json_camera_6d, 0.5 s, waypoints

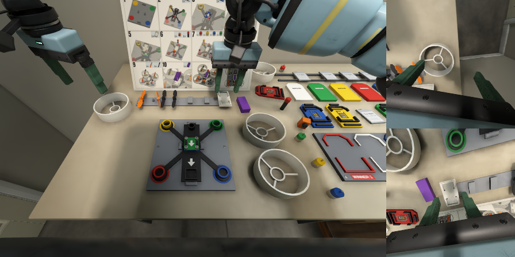R 103 -124 424, -1 62 78, -100 -1 -1, 48. L -291 -120 369, 0 62 79, -94 -26 21, 110. Base. Head 0 52. Camera 318, 0 -62 -79
{"right": {"position": [0.103, -0.124, 0.424], "rotation": [-0.005, 0.782, -0.623, -1.000, -0.012, -0.008], "gripper": 0.048}, "left": {"position": [-0.291, -0.120, 0.369], "rotation": [-0.338, 0.742, -0.579, -0.941, -0.264, 0.211], "gripper": 0.110}, "base": [0.000, 0.000, 0.000], "head": [0.002, 0.906]}

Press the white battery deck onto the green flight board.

{"right": {"position": [0.105, -0.120, 0.436], "rotation": [-0.007, 0.783, -0.622, -1.000, -0.016, -0.009], "gripper": 0.048}, "left": {"position": [-0.290, -0.120, 0.368], "rotation": [-0.333, 0.743, -0.580, -0.943, -0.261, 0.207], "gripper": 0.110}, "base": [0.000, 0.000, 0.000], "head": [0.001, 0.906]}
